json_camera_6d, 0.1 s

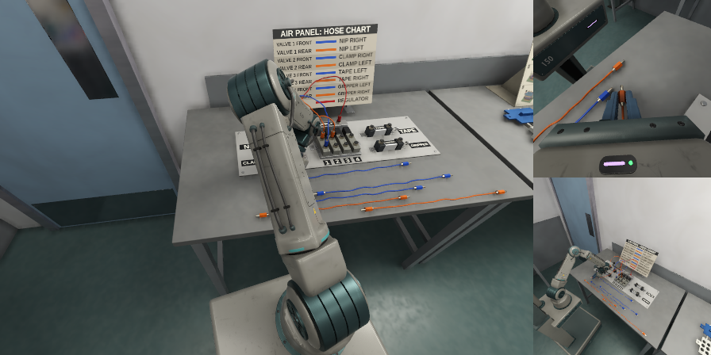R 35 32 775, -40 91 13, -83 -41 37, 13. Base. Camera 656, 0 -64 -77
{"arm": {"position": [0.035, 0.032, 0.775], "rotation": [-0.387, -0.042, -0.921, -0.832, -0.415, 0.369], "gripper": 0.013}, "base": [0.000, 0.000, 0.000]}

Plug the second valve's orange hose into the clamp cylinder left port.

{"arm": {"position": [0.040, -0.008, 0.742], "rotation": [-0.393, 0.169, -0.904, -0.879, -0.359, 0.314], "gripper": 0.000}, "base": [0.000, 0.000, 0.000]}
